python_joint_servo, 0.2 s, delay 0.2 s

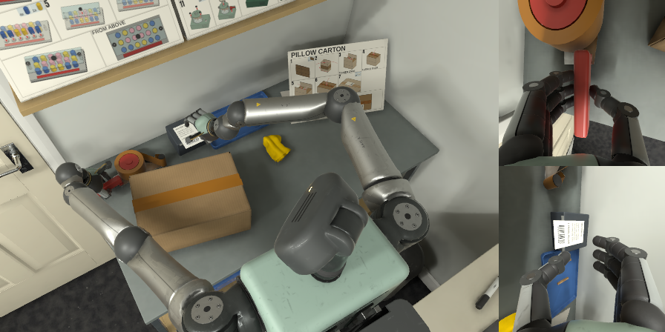R joints 99 18 -106 85 -48 -28 138, 750 -2 197, 72 17 -68, 66 16 74, 34, tips 0 -27 145, 23 25 146, 0 25 146, -23 25 146. L joints 62 13 26 24 -22 -77 3, 784 364 37, 27 -29 -92, -96 -14 -23, 17, tips 0 19 144, 23 -19 147, 0 -16 146, -23 -13 144. Torso joints 737. Camera -100 259 1258, 49 -27 -83, -48 -88 1
right.servo_j([1.725, 0.308, -1.842, 1.481, -0.835, -0.494, 2.404])
right.gripper.move(0.034)
right.move_thumb(0.000, -0.027, 0.145)
right.move_index(0.023, 0.025, 0.146)
right.move_middle(0.000, 0.025, 0.146)
right.move_ring(-0.023, 0.025, 0.146)
left.servo_j([1.088, 0.234, 0.456, 0.418, -0.392, -1.348, 0.054])
left.gripper.move(0.017)
left.move_thumb(0.000, 0.019, 0.144)
left.move_index(0.023, -0.019, 0.147)
left.move_middle(0.000, -0.016, 0.146)
left.move_ring(-0.023, -0.013, 0.144)
torso.move(0.737)

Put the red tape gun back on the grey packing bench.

right.servo_j([1.694, 0.302, -1.851, 1.466, -0.814, -0.506, 2.386])
right.gripper.move(0.035)
right.move_index(0.023, 0.026, 0.146)
right.move_middle(0.000, 0.026, 0.146)
right.move_ring(-0.023, 0.026, 0.147)
left.servo_j([1.084, 0.232, 0.448, 0.424, -0.394, -1.345, 0.054])
left.gripper.move(0.005)
left.move_thumb(0.000, 0.020, 0.144)
left.move_index(0.023, -0.020, 0.147)
left.move_middle(0.000, -0.017, 0.146)
left.move_ring(-0.023, -0.014, 0.144)
